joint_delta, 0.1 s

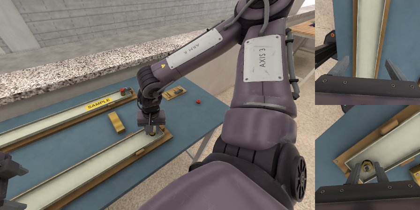R joints -38 133 28 129 -56 14 14, 378 -250 33, 0 0 -100, 59 81 0, 36. L joints 129 41 -120 117 -75 24 64, 430 175 113, 0 0 -100, 99 -12 0, 92. Torso joints 770. Base. Camera 117 -54 525, 53 -47 -70, -66 -75 0

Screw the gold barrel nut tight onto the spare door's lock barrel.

R513508483502518503227500 L501500501500499501500500 T499 B500500500
